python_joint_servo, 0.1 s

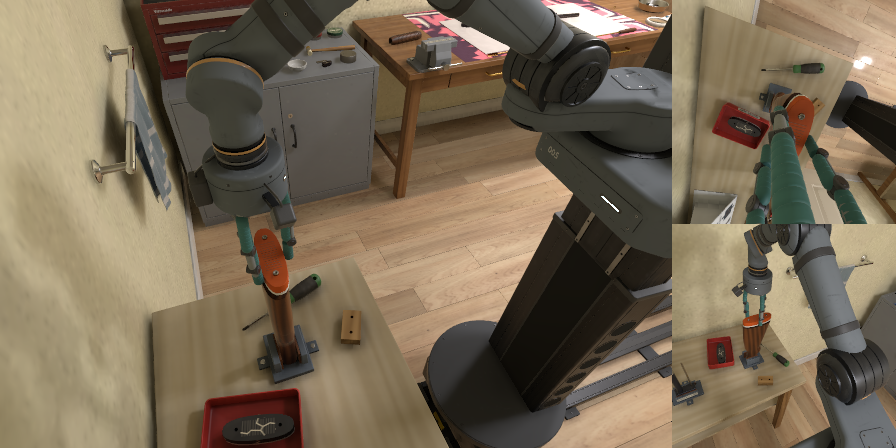R joints 14 -17 48 78 -17 63 12, 654 -12 282, -1 0 -100, -44 -90 0, 58. Torso joints 925. Base. Camera 656 417 777, -19 -68 -71, -96 27 0
arm.servo_j([0.239, -0.295, 0.839, 1.369, -0.297, 1.108, 0.211])
arm.gripper.move(0.058)
torso.move(0.925)
base.move(0.000, 0.000, 0.000)

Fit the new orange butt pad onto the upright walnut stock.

arm.servo_j([0.238, -0.294, 0.846, 1.363, -0.295, 1.101, 0.213])
arm.gripper.move(0.055)
